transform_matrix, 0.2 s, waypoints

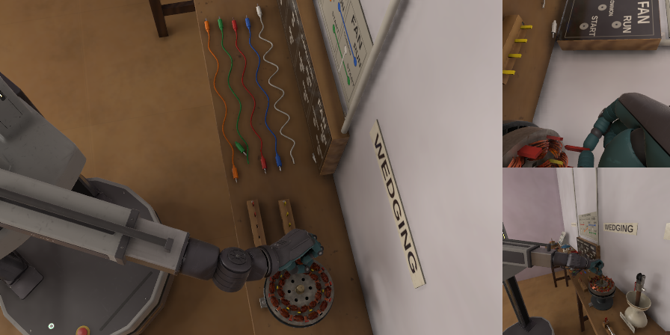R 665 374 155, 72 20 -66, -21 98 7, 0, tips 17 40 103, 20 53 102, 7 33 76, -8 29 69, -17 31 61. Base. Camera 694 116 1342, -22 27 -94, 77 64 0
matrix: -0.659 -0.209 0.722 0.665 -0.085 0.975 0.204 0.374 -0.747 0.073 -0.661 0.155; gripper: 0.000; thumb: 0.017 0.040 0.103; index: 0.020 0.053 0.102; middle: 0.007 0.033 0.076; ring: -0.008 0.029 0.069; little: -0.017 0.031 0.061
base: 0.000 0.000 0.000

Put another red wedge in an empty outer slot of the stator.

matrix: -0.660 -0.209 0.722 0.665 -0.085 0.975 0.204 0.374 -0.746 0.073 -0.661 0.152; thumb: 0.018 0.042 0.102; index: 0.021 0.051 0.101; middle: 0.006 0.033 0.076; ring: -0.008 0.029 0.068; little: -0.016 0.031 0.062
